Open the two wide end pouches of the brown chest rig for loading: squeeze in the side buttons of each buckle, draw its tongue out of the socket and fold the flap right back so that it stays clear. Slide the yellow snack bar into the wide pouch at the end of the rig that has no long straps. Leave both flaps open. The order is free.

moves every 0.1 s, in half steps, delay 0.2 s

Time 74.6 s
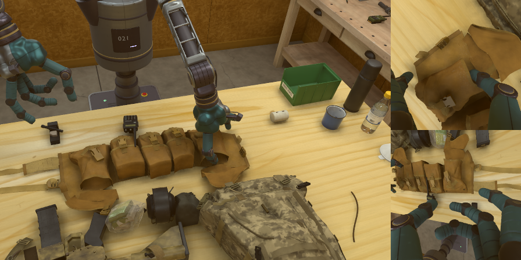C545 R392695470539591484410533470036t500430732i537578735m500494720r463466665e352559582 L543748473528596491464501407163t500555732i537329700m500363720r463329700e480630582

Rm500513507 Lm500496499
Ri500485500m500513507 Lm500496499
Ri500492500m500514507 Lm500496498
Rm500514506 Lm500495498
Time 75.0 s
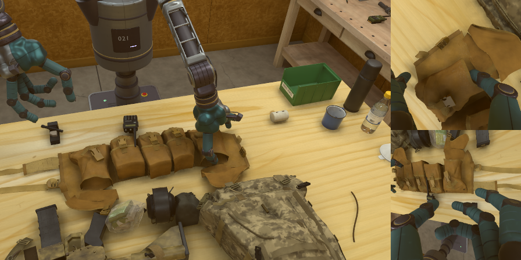C545 R392695470539591484410533470040t500436732i537564735m500504726r463466665e352559582 L543748473528596491464501407169t500555732i537329700m500357718r463329700e480630582

Rm500513505 Lm500495498
Rm500511503 Lm500496498
Rm500511502 Lm500496498
Rm500511502 Lm500495497
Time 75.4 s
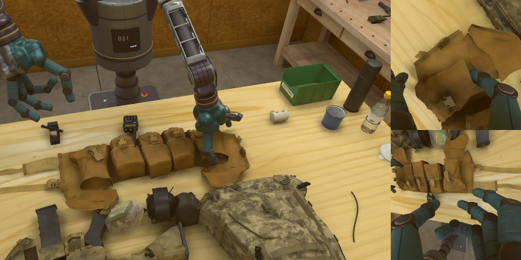C545 R392695470539591484410533470052t500437732i537560735m500518732r463466665e352559582 L543748473528596491464501407175t500555732i537329700m500352716r463329700e480630582

Rm500511502 Lm500496498
Rm500511501 Lm500496498
Rm500510501 Lm500496498
Rm500510501 Lm500496498
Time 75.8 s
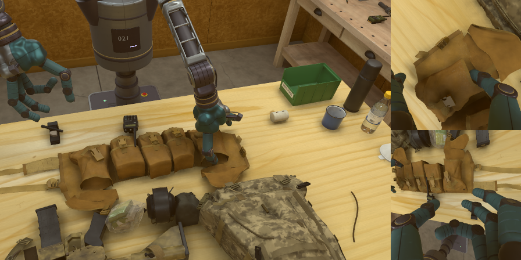C545 R392695470539591484410533470067t500437732i537560735m500532734r463466665e352559582 L543748473528596491464501407180t500555732i537329700m500346713r463329700e480630582

R504496505m500510501 L500496504m500496497
R522502518500502504500m500510500 L501492498m500495497
R541508533501504507500m500510500 L501486494m500495496
R557512541500504509500m500510500 L501478494m500496497
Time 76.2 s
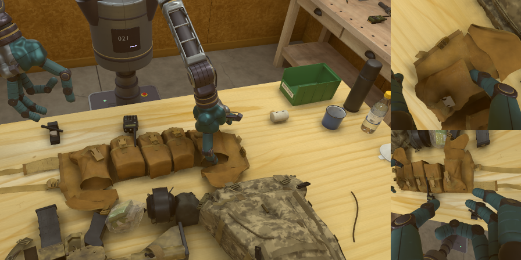C545 R393695471538591484410533471078t500437732i537560735m500544735r463466665e353559583 L543748473528596491464502407185t500554732i537329700m500341710r463329700e481631582

R555512542499504511500m500510500 L500472496m500497498
R552514543499504511500m500510499 L498462495m500498499
R551512540501504512500 L496456498
R551512540501504512500 L498448504
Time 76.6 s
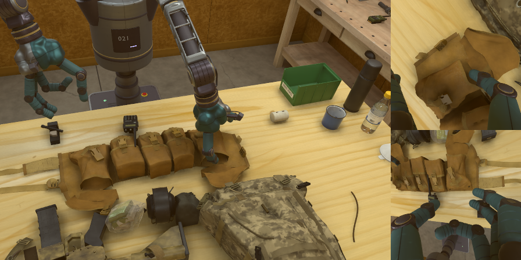C545 R402699478533593482408528474089t500437732i537560735m500554735r463466665e359555586 L543744470528596491464502407190t500554732i537329700m500336706r463329700e482634582

R553512541502502510500 L499446511
R555514542502502510500 L502442522
R553514541501504512500 L506440532
R555514542501504512500 L511438540
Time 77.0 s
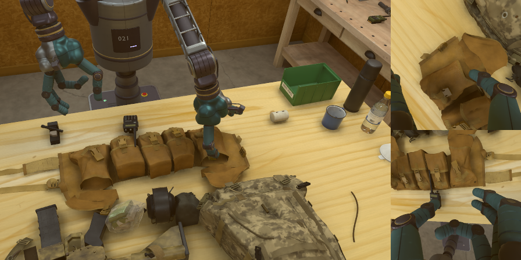C545 R414703487525595481405520477094t500437732i537560735m500560734r463466665e371550590 L543733471528596491464502407190t500554732i537329700m500336706r463329700e481624582

R554512539499504511500 L513440545
R552514539500504509500 L513440548
R552514539502504510500 L514442550
R551516540501502512500 L518448552503502499500
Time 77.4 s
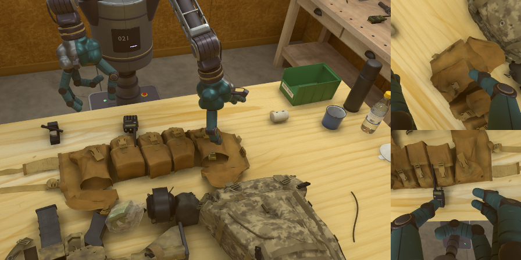C545 R423706494518596480403514479094t500437732i537560735m500560734r463466665e381549593 L545723478528596490463500407190t500554732i537329700m500336706r463329700e477609585

R552514539499502511500 L519456555504506502500
R547518536500504509500 L519462562505512503500
R541520530 L519468567505514503500
R532526526500500504500 L519472567504516502500
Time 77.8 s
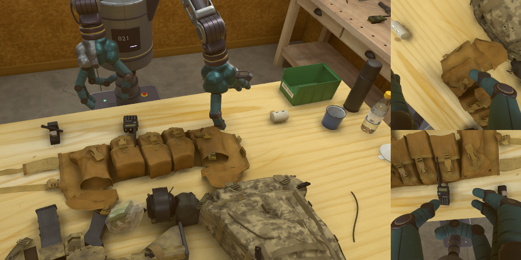C545 R433710501511597481402508482094t500437732i537560735m500560734r463466665e395549597 L548713489527596489460500408190t500554732i537329700m500336706r463329700e475592591

R526528520 L520476569504516505500
R523530517 L520474569504518505500
R520532513 L522474570504518505500
R519534515 L520474569504516505500
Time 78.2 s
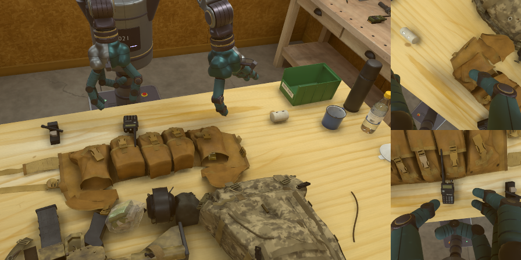C545 R440716506508598481402505483094t500437732i537560735m500560734r463466665e405551598 L552709502523596486448500414190t500554732i537329700m500336706r463329700e478577600

R519532512 L520476569504516505500
R518532514 L521476567504516505500
R518530514 L521476567504516505500
R516528513 L518478561504516505500
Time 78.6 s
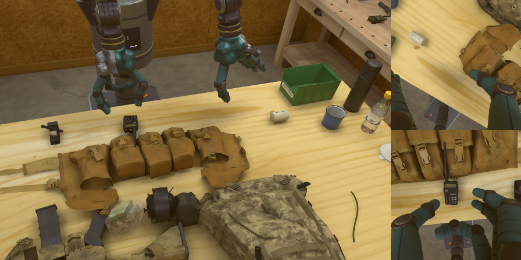C545 R444724508508598481402505483094t500437732i537560735m500560734r463466665e410555596 L556704516519597484437500423190t500554732i537329700m500336706r463329700e485564610

R514522512 L514480555504514505500
R510516507 L510484541505508503500
R506510505 L507488526504504502500
L501492512504502502500
